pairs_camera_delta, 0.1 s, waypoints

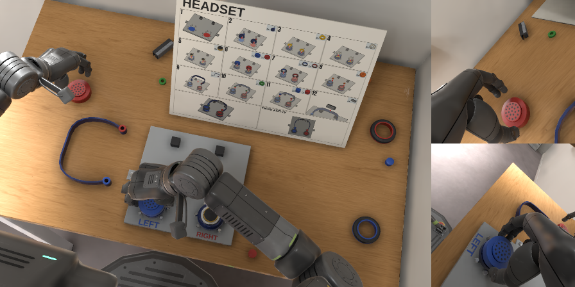R -137 125 1063, -1 37 93, -99 -15 5, 51, tips 14 14 124, 24 79 125, 6 79 125, -10 40 62, -21 39 56. L -329 -140 1159, -1 36 93, -46 83 -33, 61, tips 15 -9 125, 24 -85 126, 6 -84 126, -10 -40 66, -21 -39 60. Base. Camera 1083, 1 -36 -93

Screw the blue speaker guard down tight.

R: position x=-1 y=+0 z=-1 rotation rx=+0.2 ry=+9.2 rz=+23.8 grip=-15 thumb thumb_x=+2 thumb_y=+14 thumb_z=-2 index index_x=-1 index_y=-8 index_z=-1 middle middle_x=+0 middle_y=-8 middle_z=-2 ring ring_x=+0 ring_y=+0 ring_z=-3 little little_x=+1 little_y=+0 little_z=-1 | L: position x=+0 y=+0 z=+0 rotation rx=+0.1 ry=-0.1 rz=+0.0 grip=+1 thumb thumb_x=+0 thumb_y=+0 thumb_z=+0 index index_x=+0 index_y=+0 index_z=+0 middle middle_x=+0 middle_y=+0 middle_z=+0 ring ring_x=+0 ring_y=+0 ring_z=+0 little little_x=+0 little_y=+0 little_z=+0 | base forward=+0 left=+0 turn_left=+0.0
